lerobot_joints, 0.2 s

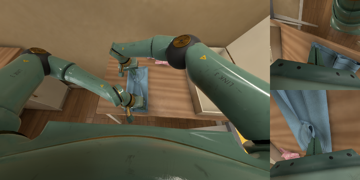R joints 91 -18 -121 49 -118 96 -140, 512 30 32, 10 -35 -93, 2 94 -35, 2. L joints 79 25 -116 126 52 -50 132, 275 -34 27, 0 -57 -82, 0 82 -57, 2. Torso joints 317. Base. Head 3 64. Camera 137 4 532, 44 3 -90, 6 -100 0
{"right_j1.pos": 91.1, "right_j2.pos": -17.8, "right_j3.pos": -121.5, "right_j4.pos": 48.8, "right_j5.pos": -117.7, "right_j6.pos": 96.4, "right_j7.pos": -139.7, "right_grip.pos": 2, "left_j1.pos": 79.5, "left_j2.pos": 25.1, "left_j3.pos": -116.1, "left_j4.pos": 126.0, "left_j5.pos": 51.6, "left_j6.pos": -49.6, "left_j7.pos": 132.1, "left_grip.pos": 2, "t1.pos": 316.8, "forward.pos": 0.0, "left.pos": 0.0, "turn_left.pos": 0.0, "pan.pos": 3.3, "tilt.pos": 63.6}

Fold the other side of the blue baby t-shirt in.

{"right_j1.pos": 91.6, "right_j2.pos": -16.7, "right_j3.pos": -121.5, "right_j4.pos": 50.5, "right_j5.pos": -117.8, "right_j6.pos": 96.2, "right_j7.pos": -139.2, "right_grip.pos": 2, "left_j1.pos": 79.2, "left_j2.pos": 24.1, "left_j3.pos": -115.7, "left_j4.pos": 125.3, "left_j5.pos": 51.8, "left_j6.pos": -49.9, "left_j7.pos": 132.4, "left_grip.pos": 2, "t1.pos": 316.7, "forward.pos": 0.0, "left.pos": 0.0, "turn_left.pos": 0.0, "pan.pos": 3.3, "tilt.pos": 63.6}
